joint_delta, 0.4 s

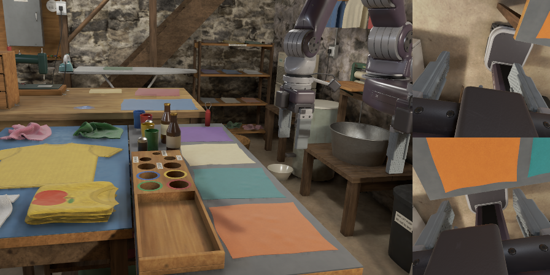R joints -25 33 17 100 0 30 24, 420 -19 231, 0 0 -100, 1 -100 0, 87. L joints 23 19 20 116 0 25 -23, 359 316 261, 0 0 -100, -1 -100 0, 87. Torso joints 841. Base. Camera 822 812 486, -21 -94 -28, -98 21 3

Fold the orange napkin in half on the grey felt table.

R537511502489491488452489 L407531503468513485566489 B500500500
